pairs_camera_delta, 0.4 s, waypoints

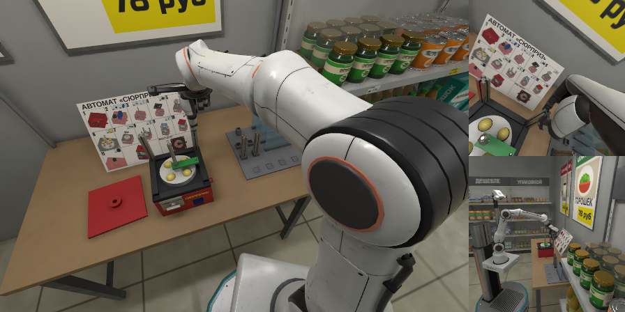R -152 -120 721, -3 68 73, -32 -70 64, 5, tips 22 47 176, 23 82 178, 10 64 89, -15 61 80, -31 59 72. Base. Camera 722, 0 -64 -77

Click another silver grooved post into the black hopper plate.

position x=-4 y=+7 z=-4 rotation rx=+2.8 ry=+1.0 rz=-0.8 grip=-5 thumb thumb_x=+2 thumb_y=+17 thumb_z=-5 index index_x=+2 index_y=-16 index_z=-6 middle middle_x=+0 middle_y=+0 middle_z=+0 ring ring_x=+0 ring_y=+0 ring_z=+0 little little_x=+1 little_y=+0 little_z=+1 | base forward=+0 left=+0 turn_left=+0.0
